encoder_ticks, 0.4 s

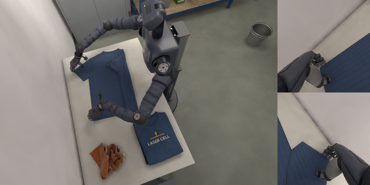R joints 67 37 -83 59 83 -38 -8, 694 -257 835, 0 0 -100, 89 45 0, 55, tips 15 12 124, 21 82 125, 4 82 125, -12 83 122, -28 85 109. L joints 71 45 -96 89 41 -48 62, 617 221 835, 0 0 -100, -100 6 0, 46, tips 15 -17 124, 21 -77 125, 4 -77 125, -13 -78 122, -28 -80 110. Torso joints 721. Base. Camera 362 736 2113, -9 -42 -90, -96 28 -4
2810,2473,1107,2716,2987,1614,1961,55,15,12,124,21,82,125,4,82,125,-12,83,122,-28,85,109,2851,2559,961,3066,2519,1502,2755,46,15,-17,124,21,-77,125,4,-77,125,-13,-78,122,-28,-80,110,721,0,0,2048

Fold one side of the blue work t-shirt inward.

2807,2466,1108,2706,2987,1617,1958,56,15,12,124,21,82,125,4,81,125,-12,83,122,-28,84,109,2847,2555,962,3058,2518,1506,2754,46,15,-17,124,21,-78,125,4,-77,125,-12,-78,122,-28,-80,110,721,0,0,2048
